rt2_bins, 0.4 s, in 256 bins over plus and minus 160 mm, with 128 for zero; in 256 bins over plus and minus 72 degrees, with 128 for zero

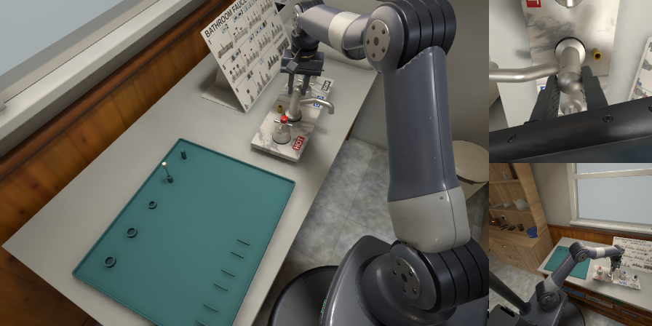R 477 -405 149, 1 0 -100, 93 36 1, 29. Base. Camera 245 283 749, 31 -50 -81, -86 -51 -2

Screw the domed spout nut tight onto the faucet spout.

0 128 127 128 129 129 38 255 128 128 128
